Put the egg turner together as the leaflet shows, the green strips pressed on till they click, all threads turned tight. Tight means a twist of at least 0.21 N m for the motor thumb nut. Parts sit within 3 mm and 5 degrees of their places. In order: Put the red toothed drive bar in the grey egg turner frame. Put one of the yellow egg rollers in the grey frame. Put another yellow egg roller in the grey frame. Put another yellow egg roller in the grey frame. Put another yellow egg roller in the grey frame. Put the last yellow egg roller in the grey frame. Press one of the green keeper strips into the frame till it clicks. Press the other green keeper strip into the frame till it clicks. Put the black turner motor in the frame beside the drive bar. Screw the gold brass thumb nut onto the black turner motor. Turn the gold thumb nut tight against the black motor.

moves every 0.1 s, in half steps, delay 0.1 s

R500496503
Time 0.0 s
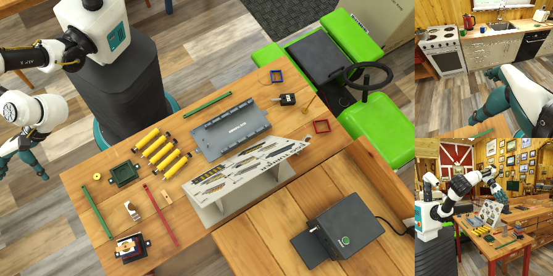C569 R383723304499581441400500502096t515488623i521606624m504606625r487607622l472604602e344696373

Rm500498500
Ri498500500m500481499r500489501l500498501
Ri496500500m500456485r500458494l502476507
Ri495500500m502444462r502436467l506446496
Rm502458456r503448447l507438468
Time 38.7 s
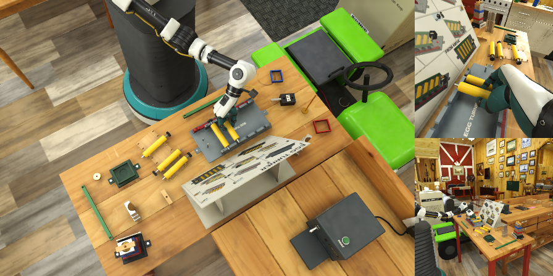C569 R529813381524588460415499447009t515530624i515563625m507545563r490543556l478541551e481789467

hold
R500506503500500497500
R500516503498500496500
R499522502
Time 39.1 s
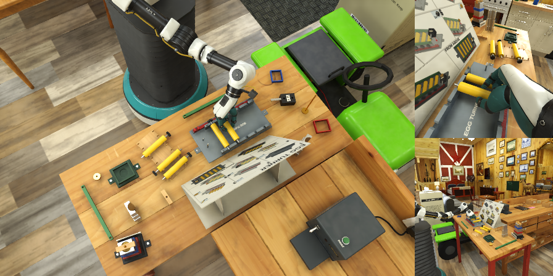C569 R530816381526588459415501447009t515530624i515563625m507545563r490543556l478541551e481790467

R499520502
hold
R500500503
R500496503
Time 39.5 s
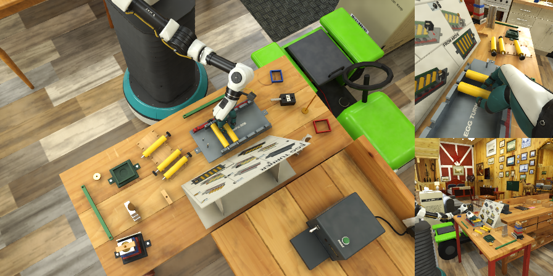C569 R530818381526588459415501447010t515529624i515563625m507545563r490543556l478541551e480791467

hold
Rt501510497i501490497
Rt500504499i500497499
Rt500499500i500501500
Rt500497500i500503500
Rt500497500
Ri500502500
R498492503m500499502r500499502l500499501
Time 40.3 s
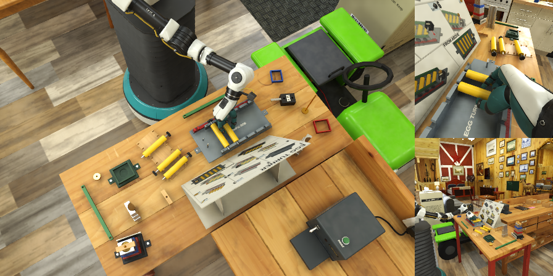C569 R530818381526588459415501447015t514526624i515566625m507545563r490543556l478541551e480791467

R499476502i500502500m500498506r500498504l500499503
R496460499500498500500m500498507r501496505
R475450487498486499500t501499500m500498505r500498506l501499505
R447454471498472499500i500501500m500499504r500499504
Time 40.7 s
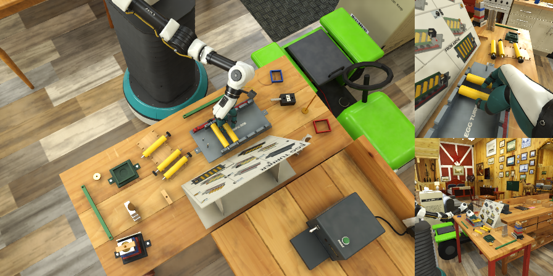C569 R526811379529587461419501441015t515526624i515568625m507543570r490540562l478540555e480792467

R422468455498460499500m499499503
R408478446497452498500m499500502r500500502l500500502
R396486447497446498500m500501502r500500502
R384488449497444498500r500500502l500500502
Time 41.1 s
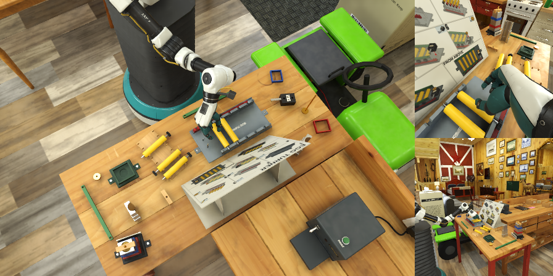C569 R507807368543586473445501417015t515525624i515569625m506542572r490540565l478540558e465805461

R380490458497444498500r500500502
R380490465497446498500m500501502
R387490473498450499500
R395490476500456500500
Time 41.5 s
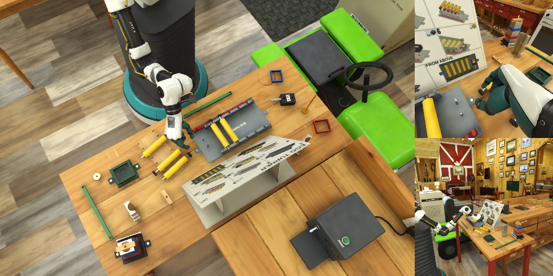C569 R482806360551585489480499402016t515525624i515569625m507544574r490540566l478540559e432813448

R399490476501462498500l501499501
R398488475501464498500
R396486474501466498500
R402484473501470498500
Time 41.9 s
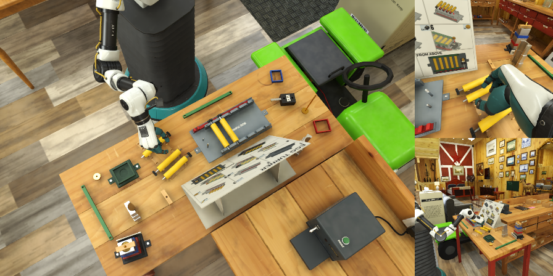C569 R461804355552586503506500400016t515525624i515569625m507544575r490540566l479539560e394802438

R414484477501474498500
R437486483501482498500
R458490488501488498500
R480494494
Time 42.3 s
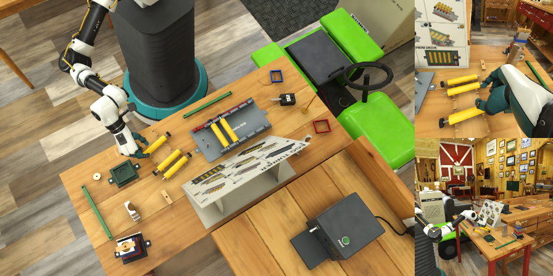C569 R449803352551585510518500402016t515525624i515569625m507544575r490540566l479539560e376786436

hold
R499496502
hold
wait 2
B500500505
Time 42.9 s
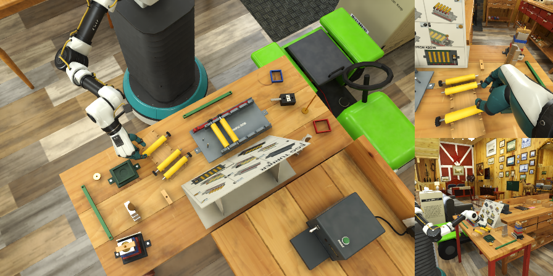C569 R448802351552585510519500402016t515525624i515569625m507544575r490540566l479539560e375785436

B499498518
B498496536
B497494551
B496493559
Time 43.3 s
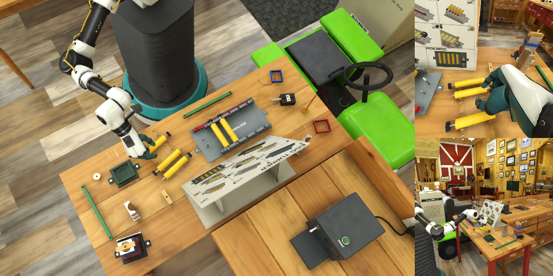C569 R465802352551585515528500404016t515525624i515569625m507544575r490540566l479539560e384785429

B496493559
B497495551
B498497536
R499494504498500499500 B499498519
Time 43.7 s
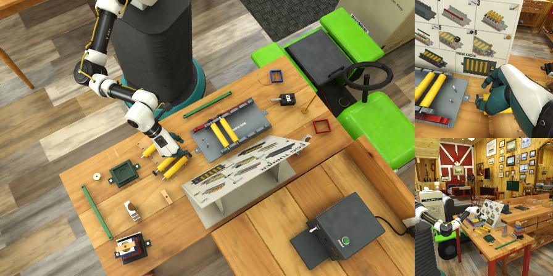C569 R491802357547585523543500410016t515525624i515569625m507544575r490540566l479539560e398785421

hold
hold
hold
hold
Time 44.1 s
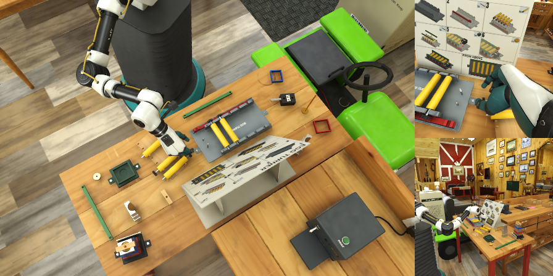C569 R491802357548585522543500410016t515525624i515569625m507544575r490540566l479539560e398785421

hold
R486504495500492500500
R471512485500484500500
R447516471501474498500
R429520463502468497500
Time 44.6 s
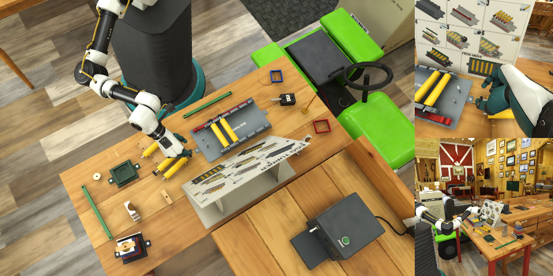C569 R487805355546585526550500413016t515525624i515569625m507544575r490540566l479539560e395780420

R420520461503464495500
R427522471505466493500
R455528488503476495500
R477528498501486498500
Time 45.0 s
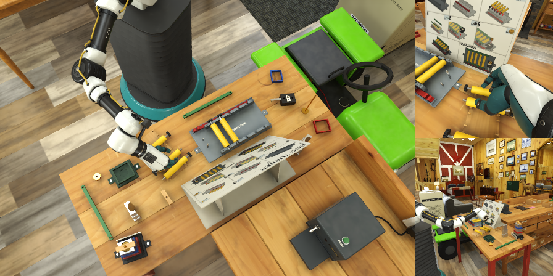C569 R471810347541582540569500428016t515525624i515569625m507544575r490540566l479539560e399778418

R492518504
hold
hold
hold
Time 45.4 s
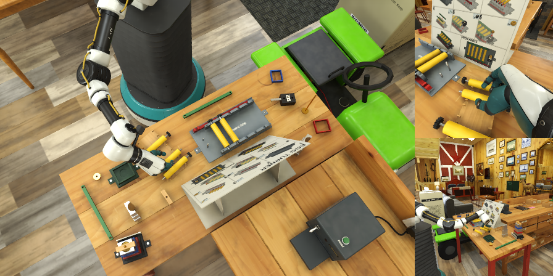C569 R470814347540582541572500430016t515525624i515569625m507544575r490540566l479539560e400779418

R499514502
R497530500
R499536502
R499530502
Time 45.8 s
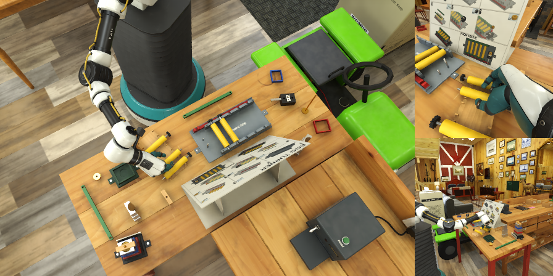C569 R469819347540582541572500430016t515525624i515569625m507544575r490540566l479539560e402781418

R499518504
hold
hold
Ri499501501
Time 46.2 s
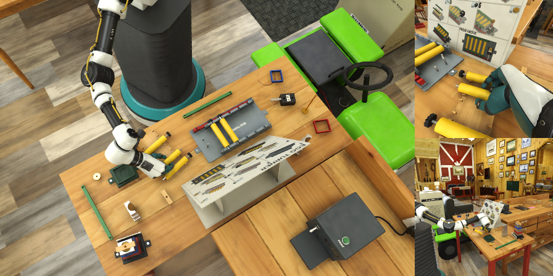C569 R469822347540582541572500430015t515525624i516568625m507544575r490540566l479539560e403782418

hold
Rt500509500i500497500
R499498504500502500500i500495500
Rt500504501i500494500
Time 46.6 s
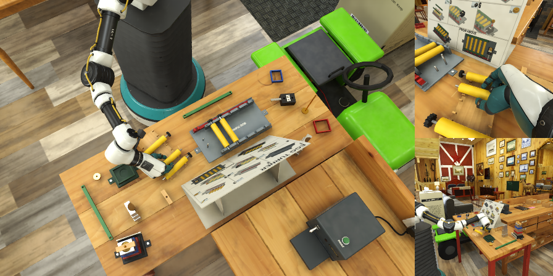C569 R469822347540582541571500430009t515530624i515566626m507544575r490540566l479539560e403782418

Rt500499500i500499500
Rt500505498i501494498m500500499r500501499l500500499
Rt501511496i502490496m500500497r500500497l500500497
R499484504t501508498i501493498l501500497
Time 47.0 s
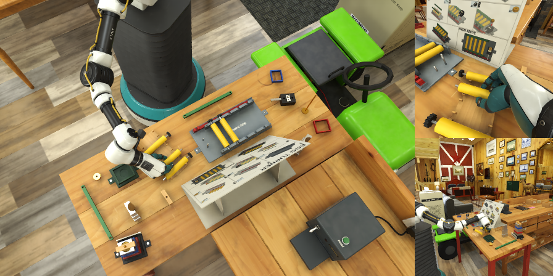C569 R469822347540582541571500430009t515530624i516564625m507544574r490540565l479539559e402782418

R499464504t500506499i500496499m500500497r500500497
R511442505499506502500t500505499m500500497r500500497l501500497
R532426510499518502500m500500497r500500497
R556430514499532502500i501495499m500500497r500500497
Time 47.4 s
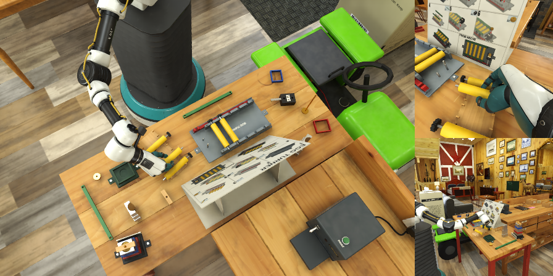C569 R473813347542582538567500426009t515530624i515565625m507544570r490540561l479539555e399779418

R576450521499542502500m500500497r500501498l500501498
R586468523499548502500t501507498i501493498m500500497r500501498
R587476526499552502500t501506498i501494498m500500497
R584480529497554500500t501507498i501492498r500501498l500501499
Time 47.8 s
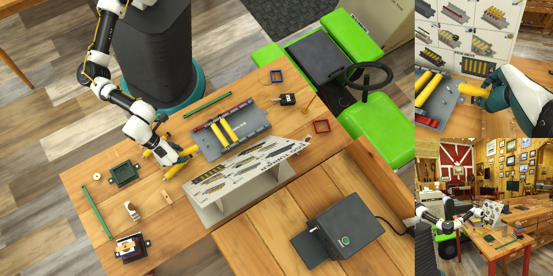C569 R490805351550584522539501408009t515530624i516564625m507544566r490540559l479540553e402787421

R578486535497556500500t501509498i501491498m500501498l500501499
R574490541500558500500t501511497i501489497m500501498l500501499
R570494546500560500500t501512497i501488497r499501498l500501499
R567498551500560500500t501513496i502487496l500501499
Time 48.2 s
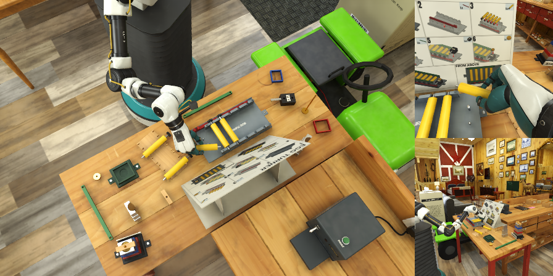C569 R505803357555583499498500400009t515531624i515564625m507545564r490541557l479541552e428805431

R565502557500562500500t501514496l500501499
R568504564500564500500i502487496m500500499r500501499
R574506569500564500500
R578508574500564500500
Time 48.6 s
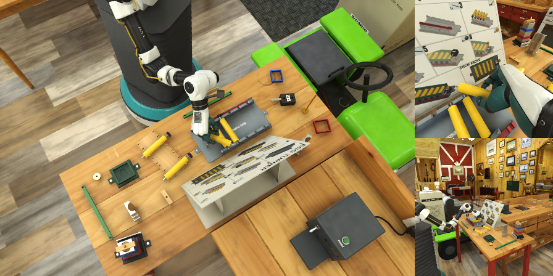C569 R519803369550582474454500411008t515531624i515564625m507545563r490542556l478542551e460811450

R583510580500566500500
R582514582500562500500
R572520572499552502500
R549526551497536500500
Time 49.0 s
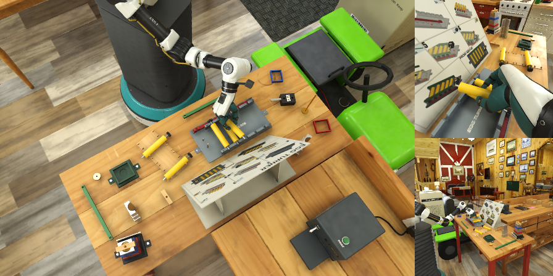C569 R537808385533582454419500442008t515531624i515564625m507545562r490543556l478542551e482801466

R525532527498520499500
R509528511t501511497i502489497
Rt501507498i501493498
R499500504t501505499i501495499m500500501
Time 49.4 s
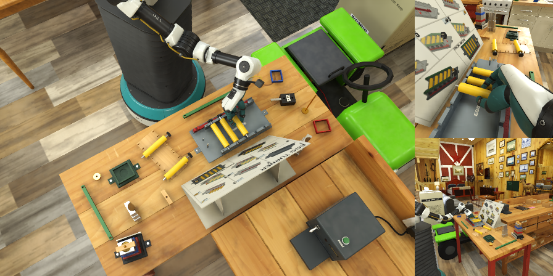C569 R539813387531582451415500447009t515531624i515564625m507545562r490543556l478542551e484799468

R499496504500500500500r500500501l500499501
Rt500506499m500500502
hold
R499502502
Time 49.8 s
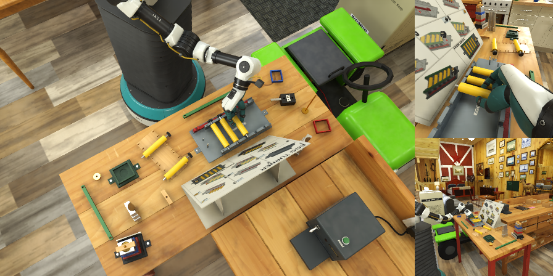C569 R539813387530582451415500447009t515531624i515565625m507545564r490542557l478541552e484799469

R500512503
R500520503
R500522503
R498518503
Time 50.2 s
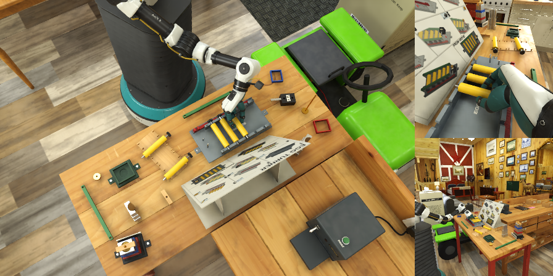C569 R539817387530582451415500447009t515531624i515565625m507545564r490542557l478541552e484801469

R498508503
R499500502500500500500
R500498503t501507498i501492498
Rt501509498i501491498
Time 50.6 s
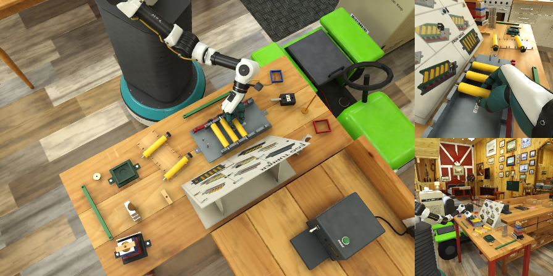C569 R539818387530582452415500447009t515531624i515565625m507545564r490542557l478541552e483801469

Rt500505499i500495499
Rt499500500i500499500
Rt500498500i500502500
Rt500496500i501504500
Rt500496500
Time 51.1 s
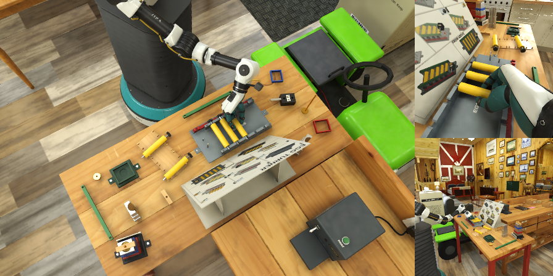C569 R539818387530582452415500447012t515529624i515567626m507545564r490542557l478541552e483801469

Ri500502500
hold
hold
R499488502
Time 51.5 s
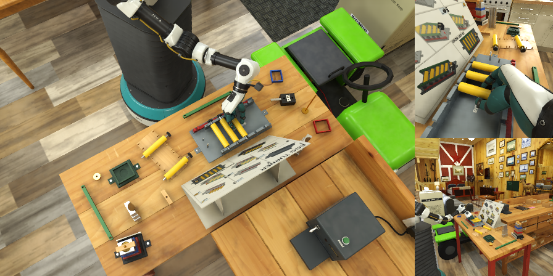C569 R539818387530582452415500447016t515526624i515569626m507545564r490542557l478541552e483801469

R499470502
R491454499503494502500t500499500m500499502r500499502l500500501
R475446490511480508500m500499505r500500503
R456452479517466514500m499500506r500499504l501497503
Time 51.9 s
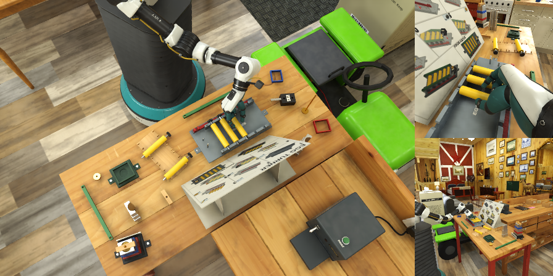C569 R536810386531586459421500439016t515525624i515569626m507544568r490542559l478541553e483800467

R442466472522456520500m499500506l501498504
R434478469525448527500m499500505l500499503
R433484470523446530500r500500502l500500502
R430488471522446532500m500500502r500500502l500500502
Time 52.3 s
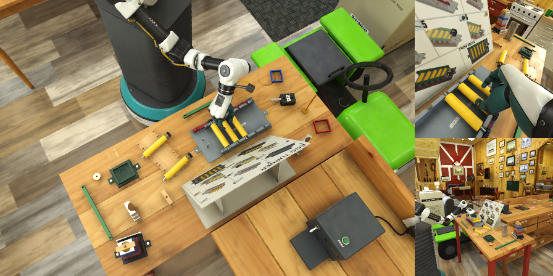C569 R524807380526595482445500417016t515525624i515569626m506544573r490541562l478539556e475803457

R427492471519448535500l501499502
R422494472514448539500r500500502l501500502
R418498475511448540500r500500502
R414500477507448542500
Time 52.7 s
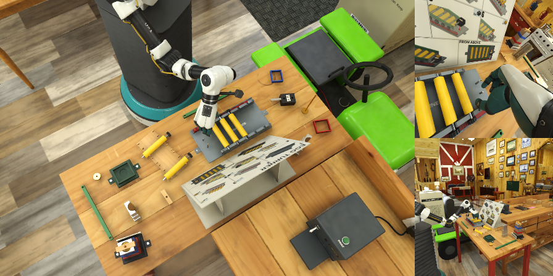C569 R506807374502600499480500402016t515525624i515569626m506544574r490541564l479539559e465804446

R414502479503448541500r500499501l500500501
R415502482500448542500r500499501
R414502484496448541500
R414502487491450540500
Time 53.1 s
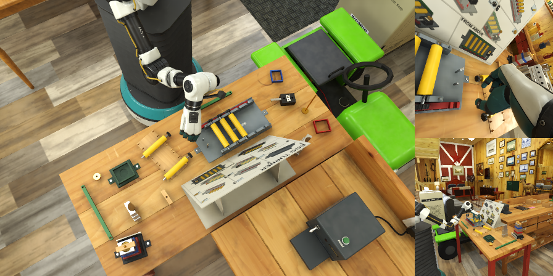C569 R485808369469595492523500403016t515525624i515569626m506544574r490540566l479539560e450809440

R415502489487450540500
R415502489484450540500
R415502492481450538500
R421504494480454532500
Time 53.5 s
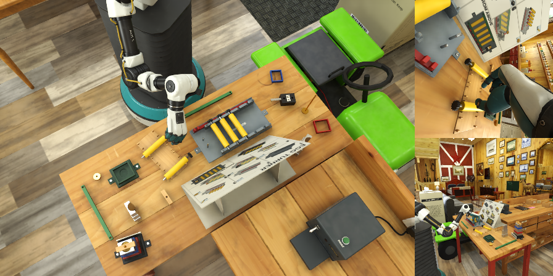C569 R466809365451581466557500418016t515525624i515569626m506544574r490540566l479539560e425813437

R432510496482460526500
R451518497485470519500
R473524501490482510500
R492522501498492503500
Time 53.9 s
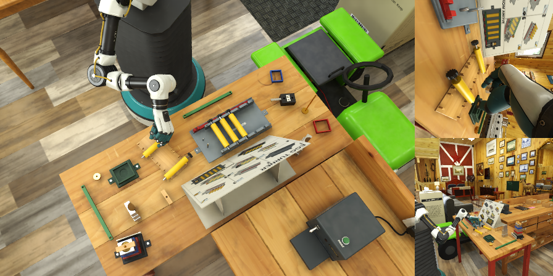C569 R457813364450571450571500430016t515525624i515569626m506544574r490540566l479539560e396805435

R499510502
hold
hold
R499514502
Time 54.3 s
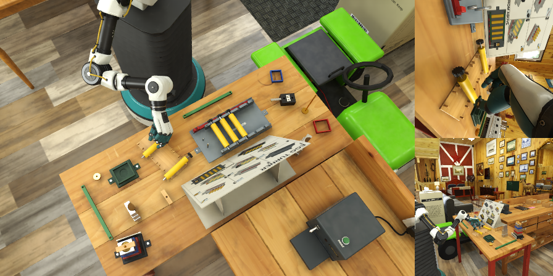C569 R457814364451571450571500430016t515525624i515569626m506544574r490540566l479539560e395804435

R500532500497500500500
R500538500
R500532503
R500518503
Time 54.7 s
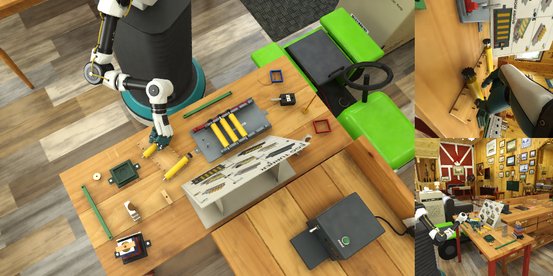C569 R457821363450570449571500430016t515525624i515569626m506544574r490540566l479539560e395809440

hold
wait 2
Rt500505500i500494500
hold
Rt500505500i500494500
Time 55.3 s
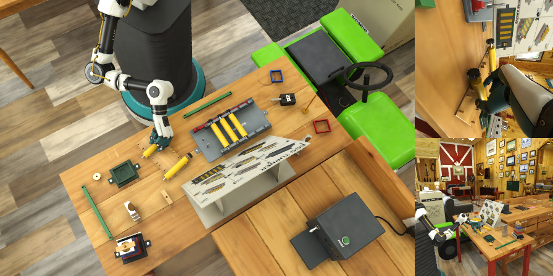C569 R457822363450570449571500430013t515527624i515567626m506544574r490540566l479539560e396809440

Rt500501500i500498500
Rt500506498i500493498m500500499r500500499l500500499
Rt501511497i501488496m500500497r500500497l501500497
Rt501514496i502485495
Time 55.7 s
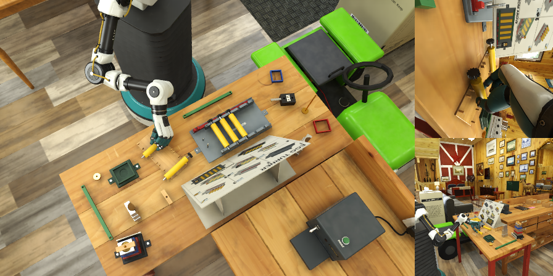C569 R457822363450570449571500430009t515529624i515563625m506544573r490540565l479539559e396809440

Rm500500497r500500497l501501497
R499486502t501515496m500500497r500500497l501500497
R500466503m500500497
R514448507500494500500m500500497r500500497l500500498
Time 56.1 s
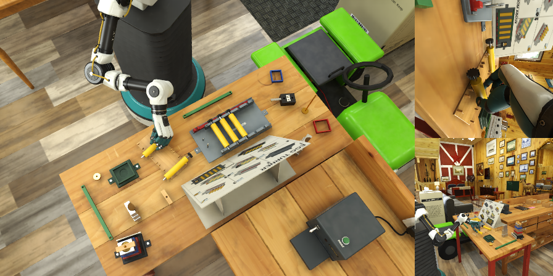C569 R457818363451570449572500430009t515530624i515563625m506544569r490540561l480539555e395808438

R537436516500484500500
R567438530500470500500m500500497r500501497l500501498
R592452540499456502500
R608466544497450500500
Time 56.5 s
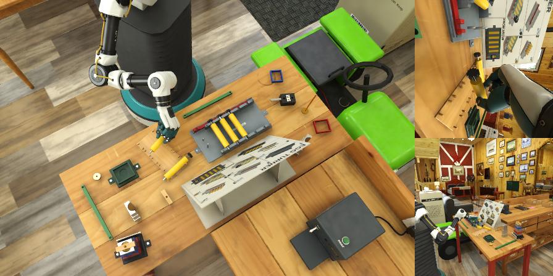C569 R473808369465570438587500451009t515530624i515563625m506544566r491541558l479540553e405811438

R616472544497448500500m500500497r499501498l500501499
R615480541500450500500
R616486539500452500500
R617492538500452500500m500501499r500502499l500501499
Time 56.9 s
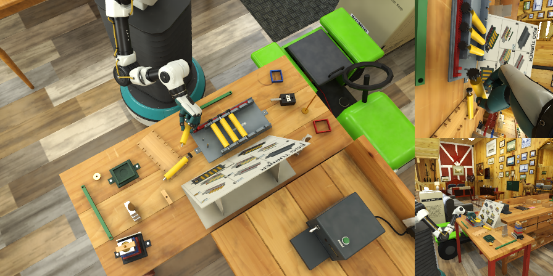C569 R498804377488569429599500484009t515530624i515563625m506544563r490542556l479541552e428819446

R619494539498452499500
R617496538498452499500
R615498538500450500500
R612500539503450500500
